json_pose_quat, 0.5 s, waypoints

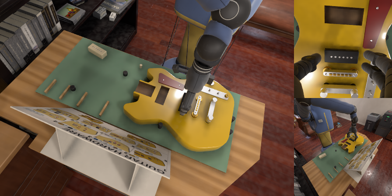R 714 187 89, -1 0 -100, -97 -23 1, 94, tips 0 -61 177, 15 55 178, -15 55 178. Base. Camera 1154 244 716, -47 -24 -85, -56 82 8
{"arm": {"position": [0.714, 0.187, 0.089], "rotation": [0.003, 0.785, -0.619, -0.005], "gripper": 0.094, "thumb": [0.000, -0.061, 0.177], "index": [0.015, 0.055, 0.178], "middle": [-0.015, 0.055, 0.178]}, "base": [0.000, 0.000, 0.000]}

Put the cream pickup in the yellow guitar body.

{"arm": {"position": [0.708, 0.012, 0.104], "rotation": [0.002, 0.759, -0.651, -0.004], "gripper": 0.093, "thumb": [0.000, -0.058, 0.177], "index": [0.015, 0.057, 0.178], "middle": [-0.015, 0.057, 0.178]}}
